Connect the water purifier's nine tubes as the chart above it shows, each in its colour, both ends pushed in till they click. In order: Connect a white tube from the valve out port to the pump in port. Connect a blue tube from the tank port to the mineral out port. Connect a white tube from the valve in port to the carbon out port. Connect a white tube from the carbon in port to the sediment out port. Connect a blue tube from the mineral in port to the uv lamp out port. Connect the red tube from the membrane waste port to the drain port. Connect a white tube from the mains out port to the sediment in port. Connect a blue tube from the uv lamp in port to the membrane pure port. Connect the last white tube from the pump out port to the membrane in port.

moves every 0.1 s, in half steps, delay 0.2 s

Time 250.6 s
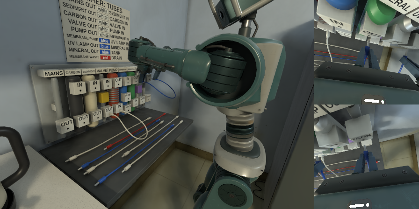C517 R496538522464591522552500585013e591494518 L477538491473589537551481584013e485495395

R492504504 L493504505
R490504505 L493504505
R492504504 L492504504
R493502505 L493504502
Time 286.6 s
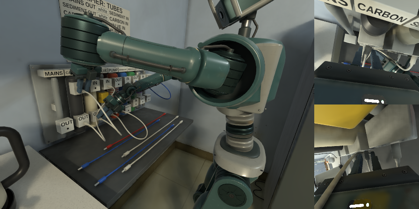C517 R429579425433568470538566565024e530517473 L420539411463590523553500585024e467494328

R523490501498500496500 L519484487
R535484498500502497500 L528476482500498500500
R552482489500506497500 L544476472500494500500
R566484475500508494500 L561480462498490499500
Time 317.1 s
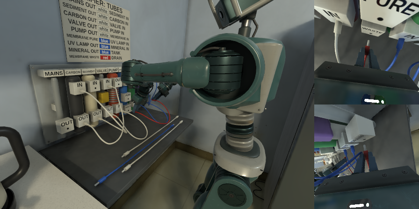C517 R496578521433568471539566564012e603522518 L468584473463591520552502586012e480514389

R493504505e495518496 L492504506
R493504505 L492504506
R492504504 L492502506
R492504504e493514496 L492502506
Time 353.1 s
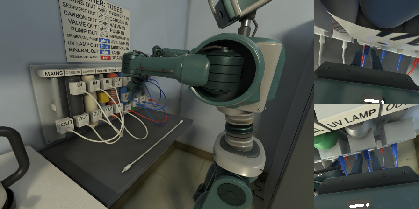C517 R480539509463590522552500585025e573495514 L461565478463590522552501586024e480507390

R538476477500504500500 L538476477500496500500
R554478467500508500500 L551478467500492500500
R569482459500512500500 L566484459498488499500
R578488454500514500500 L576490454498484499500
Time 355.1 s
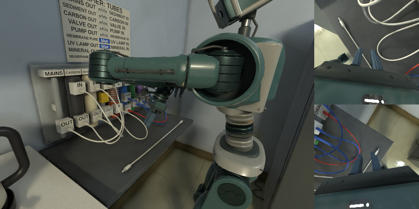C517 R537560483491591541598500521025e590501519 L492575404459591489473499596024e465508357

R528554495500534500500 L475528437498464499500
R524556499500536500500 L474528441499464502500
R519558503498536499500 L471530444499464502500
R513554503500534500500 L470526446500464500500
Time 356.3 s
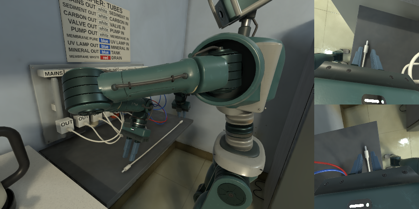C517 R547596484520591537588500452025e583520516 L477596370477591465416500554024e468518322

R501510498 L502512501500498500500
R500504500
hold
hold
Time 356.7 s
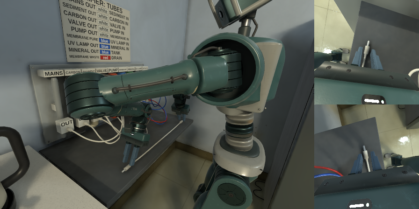C517 R548600484521591536586500449025e583522516 L477600370479591464414500551024e468520323

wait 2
R497504500 L497502500500502500500
R495506503 L497506500499504502500
R495508503 L497510500
R496510502 L499510502
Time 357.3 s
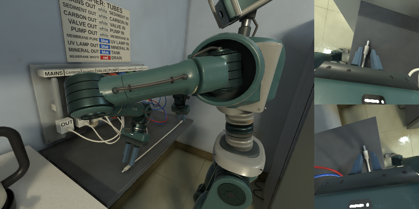C517 R547600484521591536586500449025e583523516 L477600370478591464415500552024e468520323

R498510499 L500510500
R500510500 L500510500
R500508500 L500510500
R500508500 L500508500
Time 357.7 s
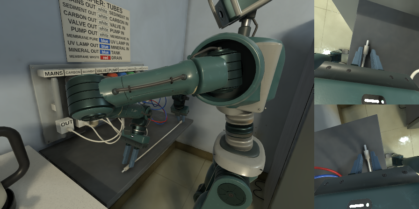C517 R547602484521591536586500449025e582523515 L477602371477591464415500553024e468521324

R500508500 L500506500
R500506500 L500506500
R500506500 L500508500
R500506500 L500506500
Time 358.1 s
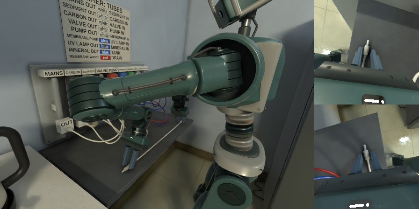C517 R547604484521591536586500449025e582524515 L477604371477591464415500553024e468522325

R500504500
R500502500500500500475 L500502500500502500476
hold
hold
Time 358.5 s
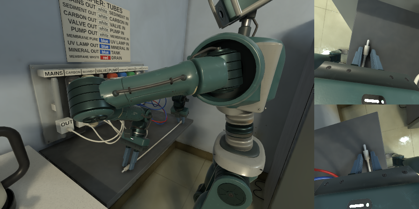C517 R547605484522591536586500449023e582525515 L477605371477591464415500553023e468523325

hold
hold
hold
R499496502 L501496498
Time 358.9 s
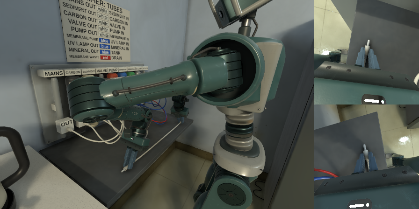C517 R547605484522591536586500449013e582525515 L477605371477591465416499554012e468523325

R499486502e499484504 L501486498
R497470500e500480506 L497468503
R493456502500498500500e505478507 L493454505500502500500
R486444507500492500500e508470509 L489444509503506500500
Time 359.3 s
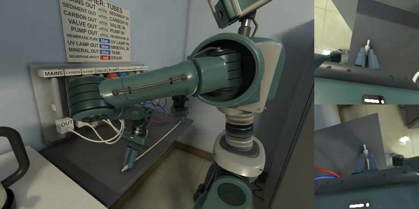C517 R546603484521591536586500449012e582524515 L477603371477591465416500554012e468522324

R478436510499488502500 L483434514504512501500
R474432512499482502500 L480430517506518502500
R473430511500476503500 L479430519507524501500
R475428508499470504500 L483430520509530502500
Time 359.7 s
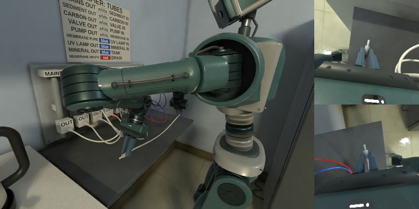C517 R543590486518591537589501455012e583517517 L474590373474591468420498559012e468516322

R478430505499468504500 L486430520510532503500
R480430502499466504500 L489432519512532502500
R480430502499466504500 L492434519512534502500
R480434499499466504500 L493434520510534503500
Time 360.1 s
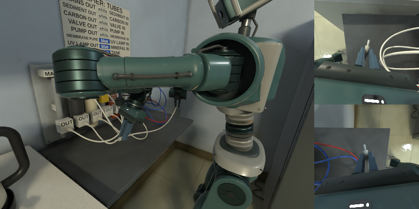C517 R538575487506592539597504477012e586509518 L471574377467593481435492576012e469508317

R481438497499466504500 L495436525510534503500
R481444492499466504500 L498444527512534502500
R480450486498466506500e516470500 L502452528512534502500
R481458482498466506500 L505460531512532502500e509480489
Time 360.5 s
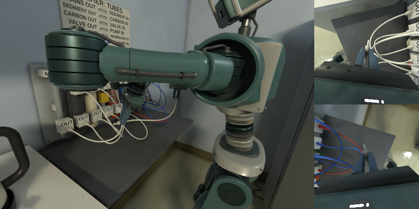C517 R533560487492592538600507503012e590503519 L469560382462593498457484589012e472502310

R481464479499466504500 L507464535512532502500
R482466477499466504500 L507466538512534502500
R482468475499466504500 L510468537512534502500
R478468473498466506500 L513468540510532503500
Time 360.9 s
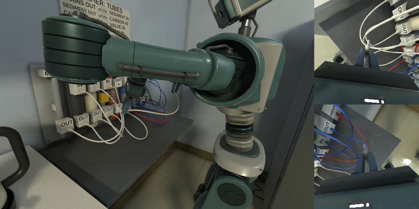C517 R529551483480592534595511529012e593498519 L471551389463592515481476595012e474499307

R475470471499468504500 L515470544510530503500
R463472466499470504500 L520472556510530501500
R451474462499472504500 L524476567510528501500
R438478456499474504500 L527480580509526502500
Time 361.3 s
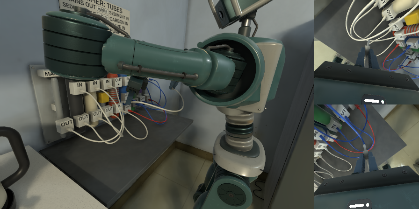C517 R524544477469591527585514551012e592495518 L474544398466589531504469595012e474497308

R431482452499476504500 L529482590509524502500e475482576
R429484451499478504500 L525482597507522501500e477478583
R431484452499478504500 L520482598507522501500
R430484456499478504500 L514482595509522502500
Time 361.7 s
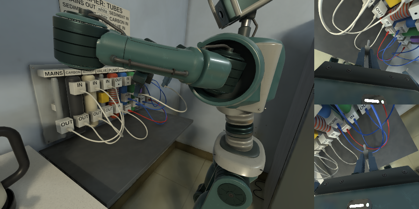C517 R511540467462591519573516567012e580492516 L480540417472587542523464590012e469494320

R429486463497480503500 L506484589509520502500
R426490482497482503500e461496481 L487490581507516501500
R425494505499484504500 L465494570506514500500
R426498526500488503500 L443498559504512501500
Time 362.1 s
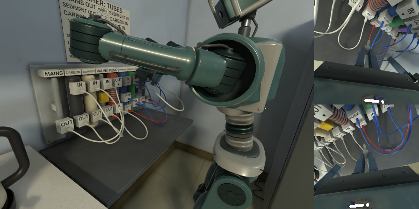C517 R495537458458590512561519577012e567491510 L483536437479584550537460584012e466492338

R425502539500490503500 L431502551504510501500
R427506543500492503500 L427504546504508501500
R433506543500494503500 L432504540504506501500
R443506536500496500500 L443504533
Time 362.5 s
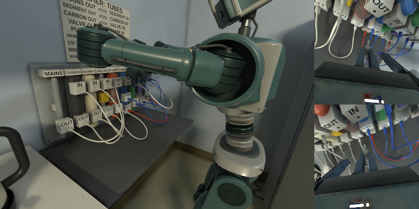C517 R478536464455589507553520582012e562492508 L470536450483583554544458579012e465495345

R460504526 L455506525
R475504518 L470504517
R484502510 L482502509
R493500505
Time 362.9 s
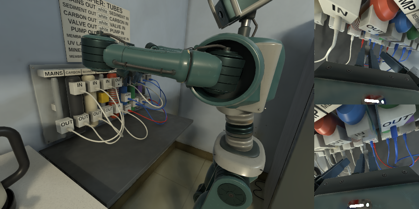C517 R467538470455589506551520584012e557495505 L459537457484582555546457578012e465498350

R499500502
L500500500
hold
L500500500500502500500
R500500500
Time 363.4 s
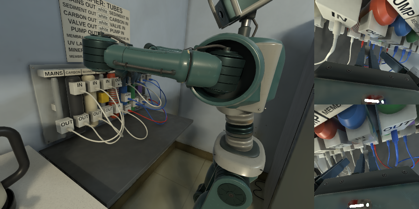C517 R466538471455589506551520584012e556495505 L457537458484582555546457578012e465498351

hold
hold
R499500502 L499502502
R496502502 L495504503
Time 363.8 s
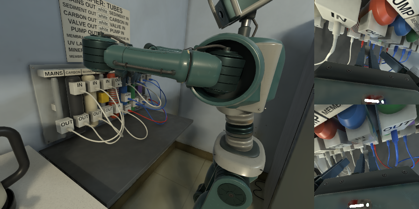C517 R466538471455589506551520584012e556495505 L458537458484582555547457577012e465499351

R495504503 L492506504
R495506503 L492506504
R496504505 L493504505
R496504505 L493504505
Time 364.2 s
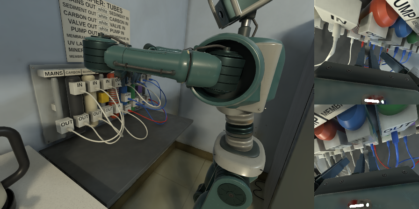C517 R465538472455589506551520583012e556495505 L456538458484582555547457577012e465499352

R493502505 L492504504
R492502504 L490502505
R492500504 L490500505
R492500506 L492498506
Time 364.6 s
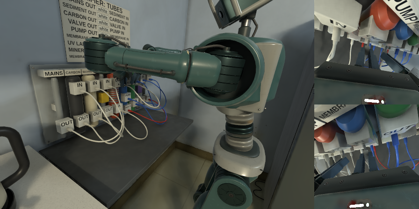C517 R464539473455589506551520584012e555496504 L455539459484582555547457577012e465500353

R492500506 L492498506
R490500505 L490500505
R492500506 L490500505
R493500505
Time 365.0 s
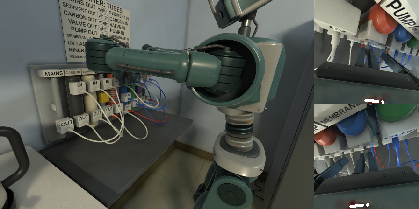C517 R462539474455589506551520584012e554496504 L453539460485582555547457577012e465500354

R495500503500500503500
hold
hold
R489500507 L492500506502498501500
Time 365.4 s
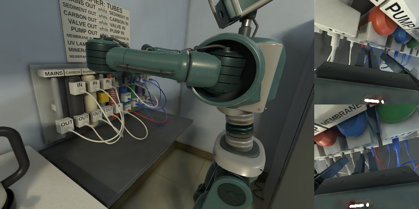C517 R462539474455589506551520584012e554496503 L452539460485582555547457577012e465500355

R484500510502500504500 L487500510
R484500510 L483502511502498504500
R483500511502502504500 L478502513e502492507
R478502513503502505500 L474502515505498504500e502494504
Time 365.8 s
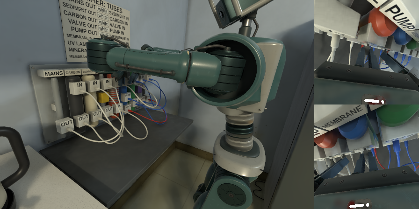C517 R461539475454589506551520584012e554497503 L452539461484582555546457578012e465500355

R474502515 L472502518e501500511
L473502516505496504500e500504506
hold
L480502512505498504500
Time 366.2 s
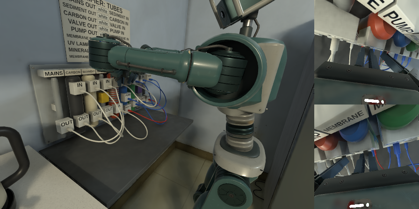C517 R459539476454589508551519584013e553497502 L450539462483582555546458578013e466499357

hold
R484502510 L483500511
R493500505499500502500 L492500506502500501500
R503500500497500500500 L500500500501500498500
R505500497 L503500500501500498500
